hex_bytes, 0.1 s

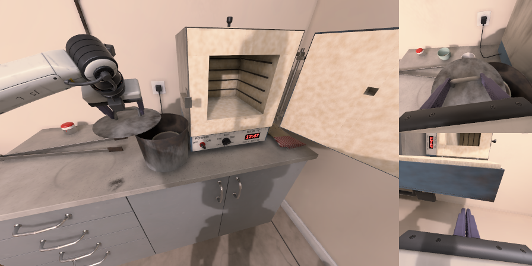R 706 16 316, -20 17 96, -2 -98 17, 3. L -266 204 452, -27 71 65, 93 0 37, 90. Head -13 33. Camera 449, 0 54 84, 100 0 0

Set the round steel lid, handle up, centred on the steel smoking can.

800800800800800800F317F990D7FE7C480C839745800800
